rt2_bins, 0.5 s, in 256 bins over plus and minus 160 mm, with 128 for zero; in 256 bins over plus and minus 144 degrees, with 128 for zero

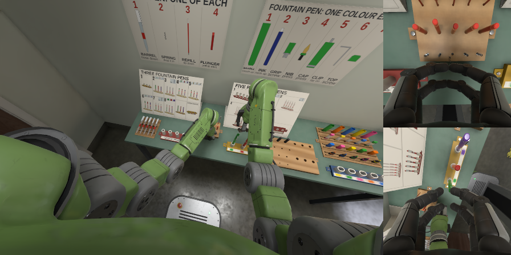R 537 -157 208, 0 0 -100, -97 -26 0, 11, tips 18 -14 147, 18 14 146, -18 13 146, -18 -14 146. L 542 18 18, 11 0 -99, -4 -100 0, 0, tips 18 10 130, 18 -5 130, -18 -6 131, -18 6 131. Base. Camera 101 14 842, 51 11 -86, 22 -98 0

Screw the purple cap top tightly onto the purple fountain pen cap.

0 128 128 128 128 128 128 232 128 128 128 128 128 128 128 128 128 128 128 128 126 128 133 128 126 128 255 128 128 128 128 128 128 128 128 128 128 128 128 128 128 128
